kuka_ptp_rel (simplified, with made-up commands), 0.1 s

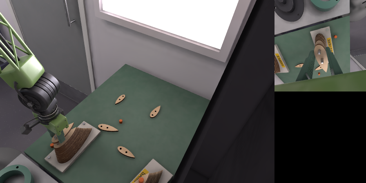R joints 18 25 130 -1 24 111, 601 -176 147, 0 0 -100, -78 62 0, 34. Torso joints 605. Camera 816 -636 827, 11 71 -70, 99 -11 4

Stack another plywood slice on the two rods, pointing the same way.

PTP_REL {A1 0.01, A2 0.52, A3 0.25, A4 -0.02, A5 -0.77, A6 0.01}
GRIP(30.9)
